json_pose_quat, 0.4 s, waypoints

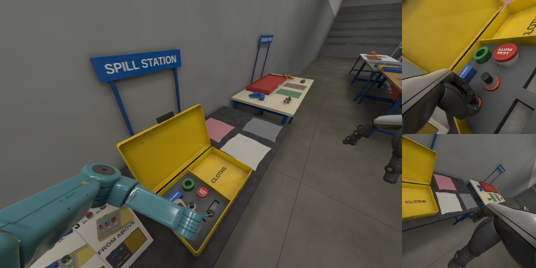R 400 -334 468, 0 0 -100, 100 0 0, 96, tips 15 -12 123, 21 106 124, 4 106 125. L 348 141 59, 0 0 -100, -70 -71 0, 21, tips 15 -27 125, 21 -63 125, 4 -63 125. Base. Camera 115 15 701, 79 14 -60, 17 -99 0
{"right": {"position": [0.400, -0.334, 0.468], "rotation": [0.000, 0.707, 0.707, 0.000], "gripper": 0.096, "thumb": [0.015, -0.012, 0.123], "index": [0.021, 0.106, 0.124], "middle": [0.004, 0.106, 0.125]}, "left": {"position": [0.348, 0.141, 0.059], "rotation": [0.001, 0.925, -0.379, 0.000], "gripper": 0.021, "thumb": [0.015, -0.027, 0.125], "index": [0.021, -0.063, 0.125], "middle": [0.004, -0.063, 0.125]}, "base": [0.000, 0.000, 0.000]}

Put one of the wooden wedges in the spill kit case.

{"left": {"gripper": 0.038, "thumb": [0.015, -0.020, 0.124], "index": [0.021, -0.073, 0.125], "middle": [0.004, -0.072, 0.125]}}
